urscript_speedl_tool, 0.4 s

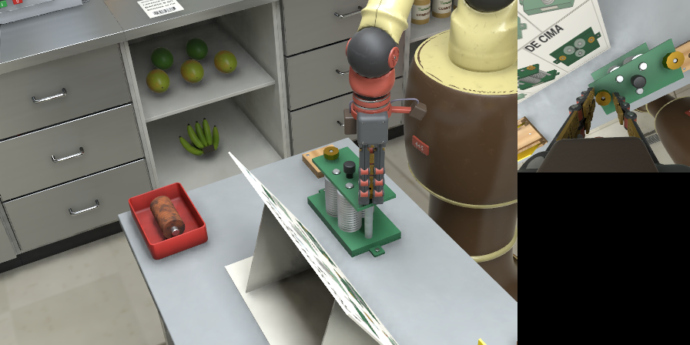R 136 824 1026, -1 100 -1, 5 1 100, 38. Base. Camera 968, -5 60 80, 100 9 0

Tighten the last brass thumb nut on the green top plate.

speedl(in_tool([0.000, 0.000, -0.004, 0.00, -0.01, -2.06]), a=5)
rq_move(182)
set_base([0.000, 0.000, 0.000])
